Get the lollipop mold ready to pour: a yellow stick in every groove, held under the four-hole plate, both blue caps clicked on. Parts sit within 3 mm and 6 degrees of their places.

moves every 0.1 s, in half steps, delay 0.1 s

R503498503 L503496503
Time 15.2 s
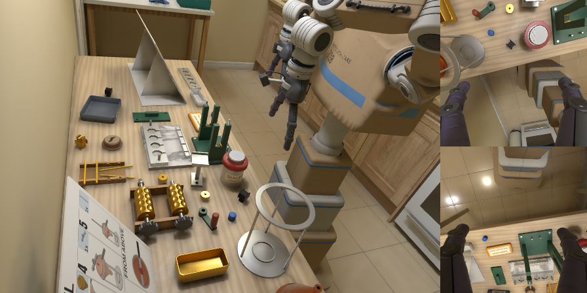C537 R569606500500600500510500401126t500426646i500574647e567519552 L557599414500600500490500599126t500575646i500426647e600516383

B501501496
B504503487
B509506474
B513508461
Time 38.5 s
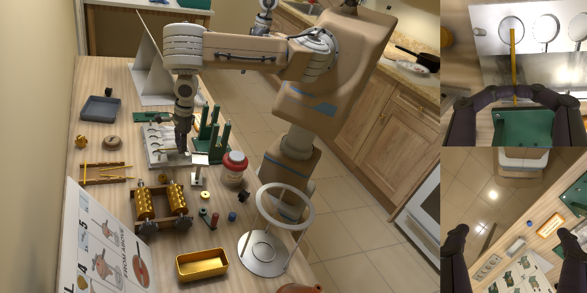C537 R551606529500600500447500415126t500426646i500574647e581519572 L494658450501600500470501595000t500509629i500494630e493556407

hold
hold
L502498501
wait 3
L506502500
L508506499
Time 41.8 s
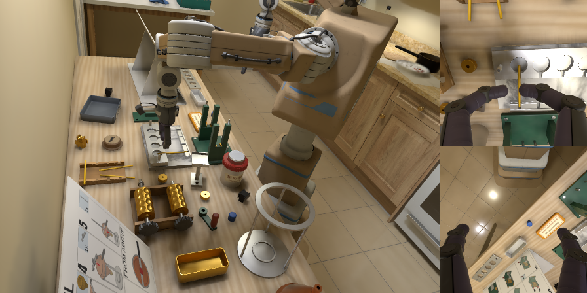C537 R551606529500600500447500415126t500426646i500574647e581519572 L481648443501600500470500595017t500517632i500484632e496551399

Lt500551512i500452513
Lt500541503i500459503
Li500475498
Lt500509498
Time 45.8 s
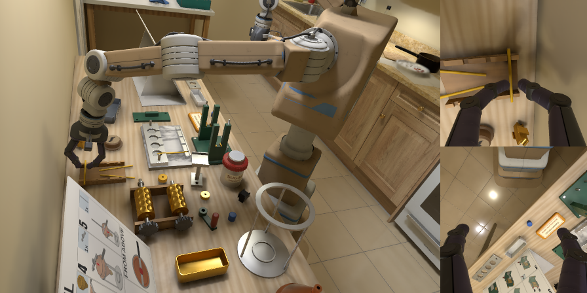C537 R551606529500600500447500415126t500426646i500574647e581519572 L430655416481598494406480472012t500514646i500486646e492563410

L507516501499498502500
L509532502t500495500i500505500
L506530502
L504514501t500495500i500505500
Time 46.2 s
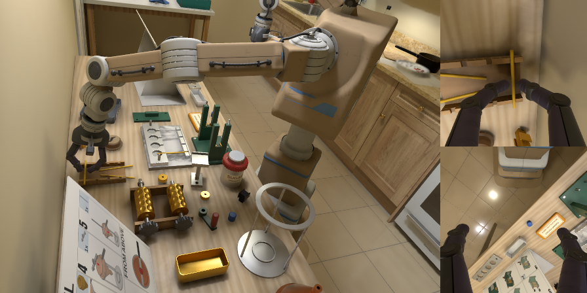C537 R551606529500600500447500415126t500426646i500574647e581519572 L430660416481598493406480471008t500512646i500488647e492565411

Lt500495500i500505500
Lt500499500i500502500
Lt500497498i500505498
Lt500494496i500510495
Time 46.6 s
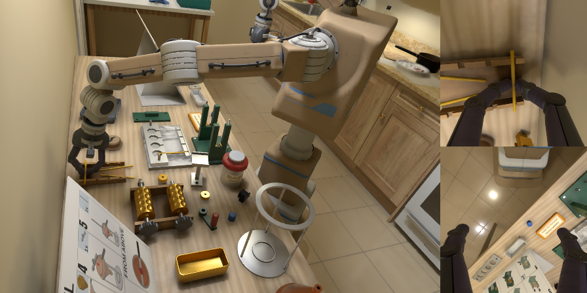C537 R551606529500600500447500415126t500426646i500574647e581519572 L430661416481598494406480471002t500510647i500491647e492566412

L504492501t500491495i500513493
L507474504500508500500i500512494
L512452505501518498500t500492497
L524444513501528496500
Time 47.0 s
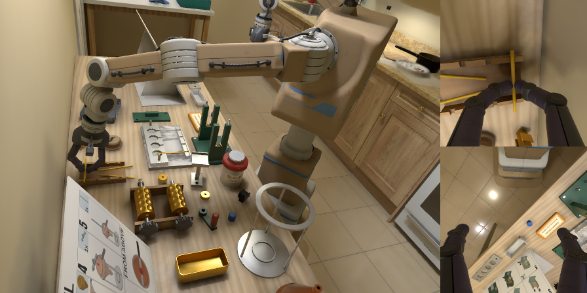C537 R551606529500600500447500415126t500426646i500574647e581519572 L430658416481598494405480475000t500509645i500492646e492565411

L536450523501534496500
L548460533500538494500
L554472539500540494500
L555484540500538494500
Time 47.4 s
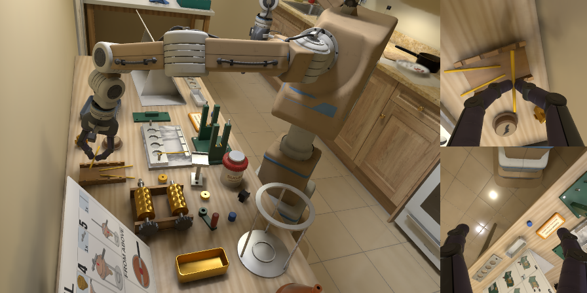C537 R551606529500600500447500415126t500426646i500574647e581519572 L437650421483598499402483498000t500509646i500492646e494557402

L557492541501538493500
L558496543501538493500
L558496543500538494500
L557496541498538496500
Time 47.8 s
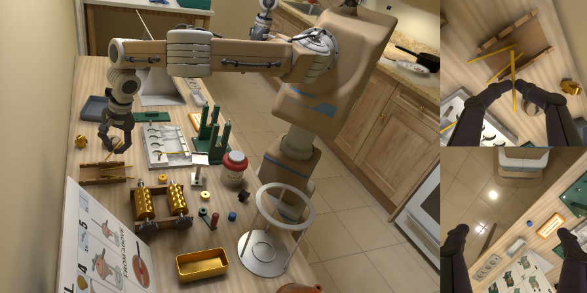C537 R551606529500600500447500415126t500426646i500574647e581519572 L448649430487599503404486525000t500509646i500492646e496555398

L555496543498538493500
L557498544498540493500e494488516
L557496544497540495500e493490518
L554496542498538496500e494496516
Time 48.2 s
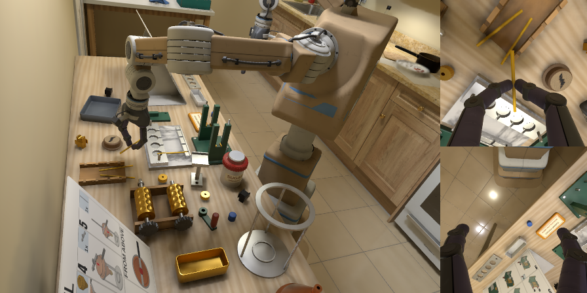C537 R551606529500600500447500415126t500426646i500574647e581519572 L461648440491600504416490553000t500509646i500492646e496553399

L557498544497538495500e491498519
L555496543497538495500e490494523
L557496541495538496500e489494531
L557496541495538496500
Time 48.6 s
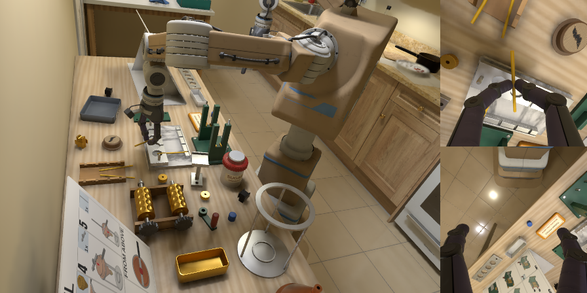C537 R551606529500600500447500415126t500426646i500574647e581519572 L472648448495600503434494575000t500509646i500492646e494552403

L554500542495536496500
L554506542497538497500
L552512540497538497500
L543526532497534497500
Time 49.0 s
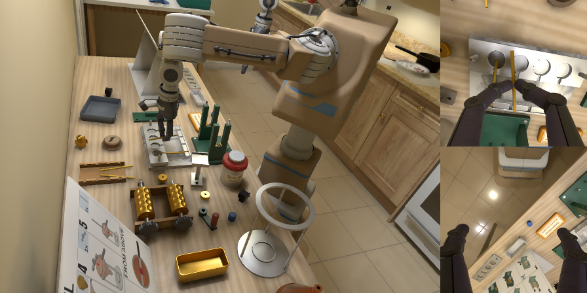C537 R551606529500600500447500415126t500426646i500574647e581519572 L481650456497600502453497588000t500509646i500492646e492552408

L528534522497528497500
L515524510498516499500
L507508504
L503498500500502500500
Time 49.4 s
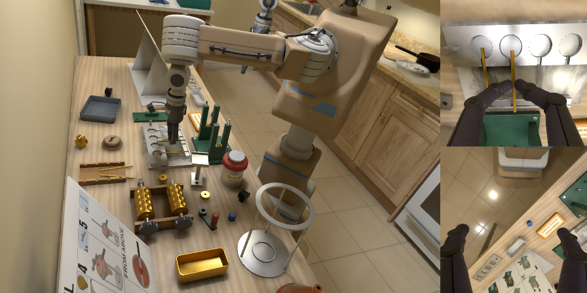C537 R551606529500600500447500415126t500426646i500574647e581519571 L486655460499600500468500595000t500509646i500492646e491555415

hold
hold
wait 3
L500498500
hold
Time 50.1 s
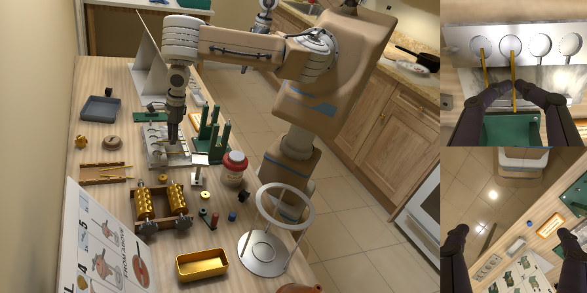C537 R551606529500600500447500415126t500426646i500574647e581519572 L486655459499600500469500595000t500509646i500492646e491555415

hold
hold
L504500498
L505506494500502500500
L504512495
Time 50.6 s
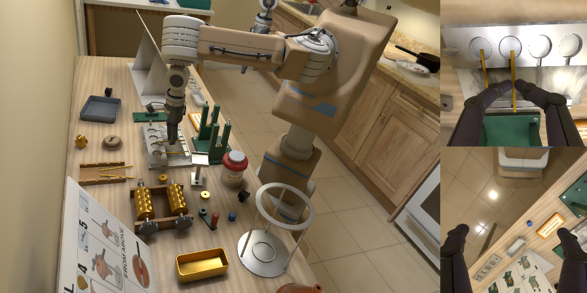C537 R551606529500600500447500415126t500426646i500574647e581519572 L486656459499600500469500595000t500509646i500492646e491555415

L504514498t500494497i500509496
L504512501t500498499i500503499
L504506501t500501500i500499500
Lt500503500i500497500
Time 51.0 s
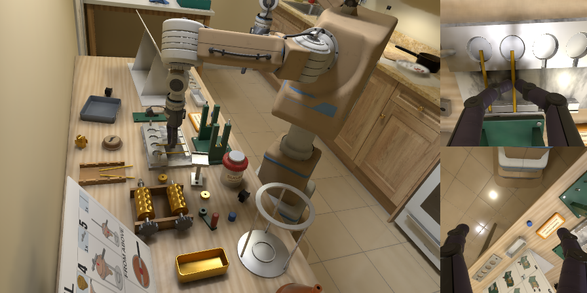C537 R551606529500600500447500415126t500426646i500574647e581519572 L486659459500600500469500595001t500509646i500491646e491557416

Lt500504500i500496500
hold
Lt500503500i500497500
L501492498
